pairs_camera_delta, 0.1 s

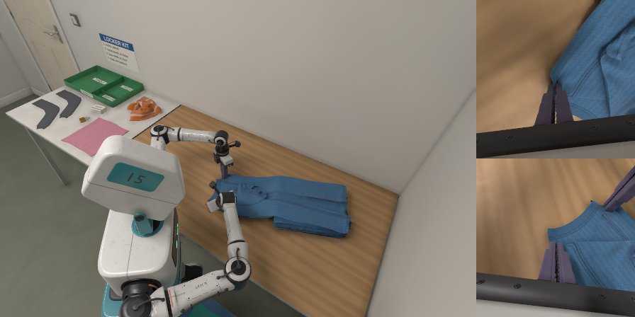R -112 224 1348, -27 22 94, 85 -40 34, 3. L -73 96 1485, 2 75 66, 53 55 -65, 4. Base. Camera 1129, 2 -71 -70

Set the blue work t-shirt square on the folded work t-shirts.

R: position x=+1 y=+2 z=+1 rotation rx=-0.3 ry=+0.3 rz=+0.0 grip=-3 | L: position x=-1 y=+1 z=+1 rotation rx=+0.0 ry=-0.1 rz=+0.2 grip=-3 | base forward=+0 left=+0 turn_left=+0.0
